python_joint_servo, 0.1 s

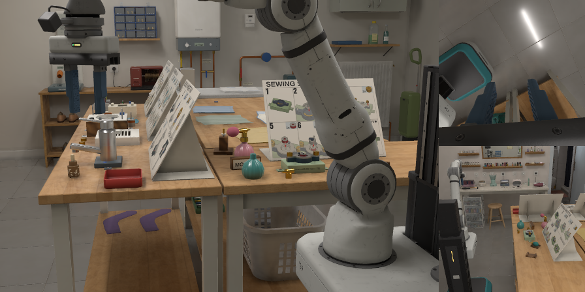R joints -6 21 67 0 91 123, 608 60 322, 1 1 -100, 89 -45 1, 39. Torso joints 427. Base. Camera 540 1009 460, -17 -96 -22, -98 17 0
arm.servo_j([-0.106, 0.370, 1.171, 0.006, 1.591, 2.143])
arm.gripper.move(0.039)
torso.move(0.427)
base.move(0.000, 0.000, 0.000)

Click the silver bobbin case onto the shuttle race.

arm.servo_j([-0.106, 0.370, 1.170, 0.006, 1.591, 2.142])
base.move(0.012, 0.002, -0.120)
